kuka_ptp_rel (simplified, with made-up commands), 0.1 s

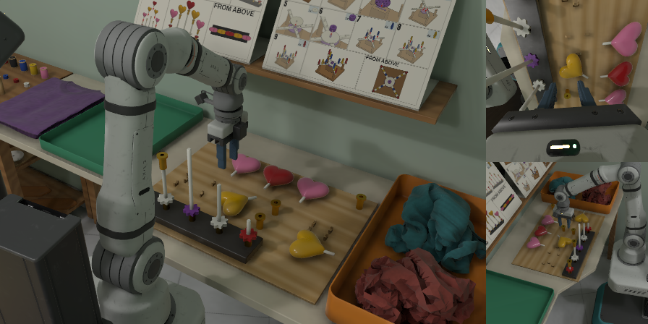R joints 3 5 119 0 57 96, 460 -21 957, -2 0 -100, 99 -15 -1, 41. Torso joints 391. Base. Camera -497 -480 1685, 75 33 -57, 41 -91 2

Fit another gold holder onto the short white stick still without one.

PTP_REL {A1 2.38, A2 1.96, A3 -0.28, A4 0.27, A5 -1.87, A6 -2.26}
